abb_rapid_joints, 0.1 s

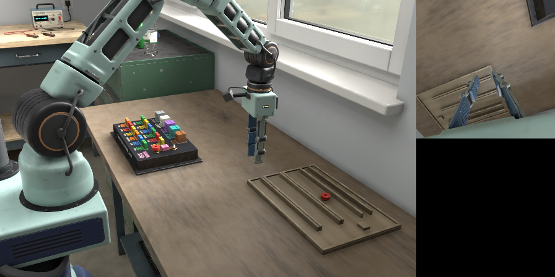R joints -13 41 2 89 -2 51 24, 562 137 113, -1 0 -100, 14 99 -1, 38. Torso joints 370. Base. Camera -15 -785 645, 39 82 -41, 91 -42 0
MoveAbsJ [-12.9,41.2,2.3,88.9,-2.1,50.5,24.0], vmax, fine, tool0;
g_MoveTo 38.3;
Set_torso [369.6];
Set_base [0.0,0.0,0.0];

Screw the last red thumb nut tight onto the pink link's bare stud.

MoveAbsJ [-8.3,44.5,2.4,82.7,-2.4,53.0,18.1], vmax, fine, tool0;
Set_base [0.0,0.1,0.0];
